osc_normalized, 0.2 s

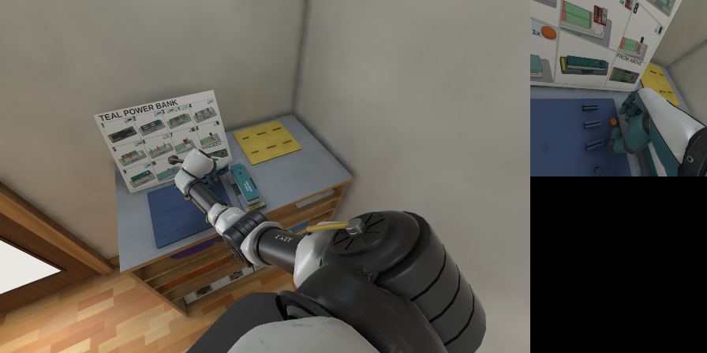R 612 -344 843, 0 -1 -100, 54 -84 0, 16, tips 16 25 107, 17 68 108, 6 43 75, -10 41 66, -21 39 60. Base. Head -46 48. Camera 67 -61 1523, 46 -48 -75, -71 -70 1

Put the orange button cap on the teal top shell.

[0.005, -0.001, -0.038, 0.000, 0.000, 0.000, 0.76, 0.000, 0.028, 0.003, 0.003, -0.031, 0.006, 0.000, 0.006, -0.001, 0.000, -0.007, 0.001, -0.002, 0.006, 0.000, 0.000, 0.000, 0.000, 0.000, 0.000]
